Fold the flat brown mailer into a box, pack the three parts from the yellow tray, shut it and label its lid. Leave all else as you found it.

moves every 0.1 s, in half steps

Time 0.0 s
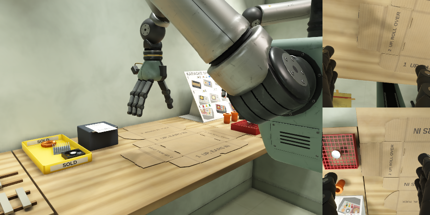C511 R578534507501600500428501431126t500425645i523574647m500574647r477574647e653449498 L492538443501600499572500569126t500576645i523426647m500426647r477426647e485449368

R501498499 L501498499
Lt500502499i500498499m500498499r500498499
Lt500510494i500490495m500490495r500490495
L500500497t500519488i500480489m500480489r500480489
Lt500524482i500476484m500476484r500476484
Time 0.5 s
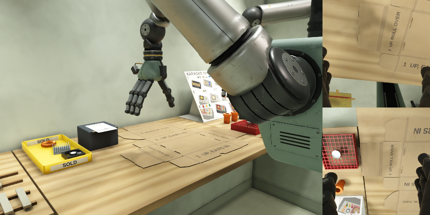C511 R578534507501600500428501431126t500425645i523574647m500574647r477574647e653449498 L492538443501600499572500569126t500583641i523417642m500417642r477417642e485449368

Lt500520484i500480486m500480486r500480486
hold
Li500495496m500495496r500495496
hold
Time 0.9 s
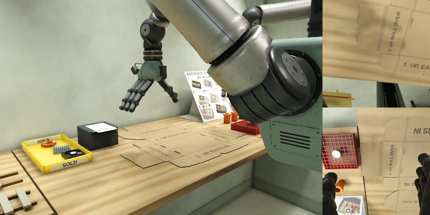C511 R578534507501600500428501431126t500425645i523574647m500574647r477574647e653449498 L492538443501600499572500569126t500602626i523398629m500398629r477398629e485449368

hold
Rt500498499i500503499m500503499r500503499
Rt500490494i500510495m500510495r500510495
Rt500481487i500520489m500520489r500520489
Rt500476482i500524484m500524484r500524484
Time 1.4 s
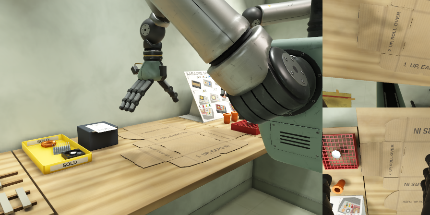C511 R578534507501600500428501431126t500417641i523583643m500583643r477583643e653449498 L492538443501600499572500569126t500603625i523398629m500398629r477398629e485449368

Rt500480484i500520486m500520486r500520486
hold
hold
hold
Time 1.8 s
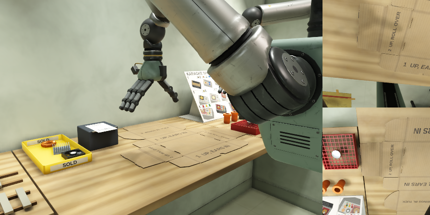C511 R578534507501600500428501431126t500398625i523602629m500602629r477602629e653449498 L492538443501600499572500569126t500603625i523398629m500398629r477398629e485449368

hold
R500496497 L501496499
R500488497e496488501 L501488499e500490503
R500476497e497476503 L500476497e500478503
R501466499e497466503 L500466497e499466501
